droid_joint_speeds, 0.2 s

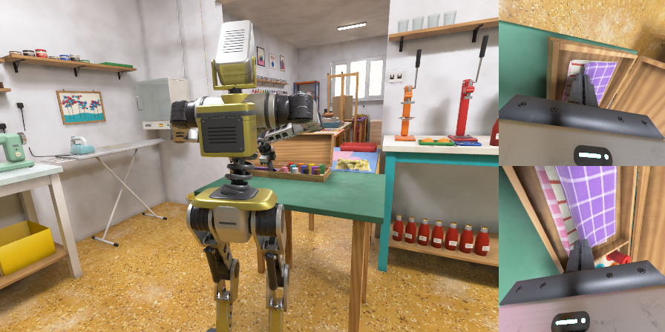R joints 78 11 -103 80 -130 73 4, 540 -27 42, 47 -11 -88, 85 -21 48, 2. L joints 67 36 -84 83 53 -56 -49, 585 164 41, 47 -11 -87, 85 -20 49, 2. Torso joints 425. Base. Camera -855 -281 399, 94 26 -23, 25 -97 -5

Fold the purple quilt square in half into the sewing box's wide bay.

[-0.01, 0.00, 0.00, 0.00, -0.01, 0.00, 0.01, 0.99, -0.01, 0.02, 0.00, 0.02, -0.01, 0.01, 0.01, 0.98, 0.000, 0.000, 0.000, 0.00]
